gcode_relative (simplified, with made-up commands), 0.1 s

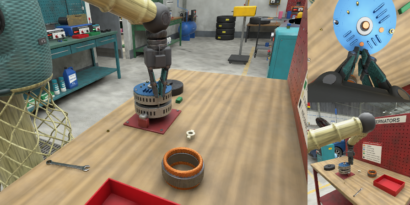R 747 -273 150, 0 0 -100, 96 27 0, 9. Camera 802 -954 424, -10 90 -42, 100 9 -4

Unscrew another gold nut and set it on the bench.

G91 G1 X1.6 Y1.2 Z0.0 A-0.2 B-0.1 C11.3 S6.4
